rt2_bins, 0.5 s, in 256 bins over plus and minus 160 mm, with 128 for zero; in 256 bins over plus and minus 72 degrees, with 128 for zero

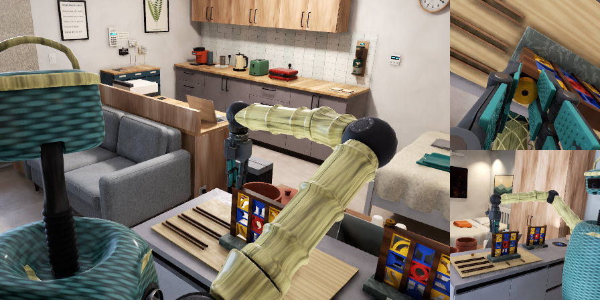R 756 -204 257, -1 0 -100, -38 -93 1, 21. Base. Camera -429 -320 821, 93 12 -36, 15 -99 4

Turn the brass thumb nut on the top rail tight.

0 128 128 128 128 127 24 255 128 128 128
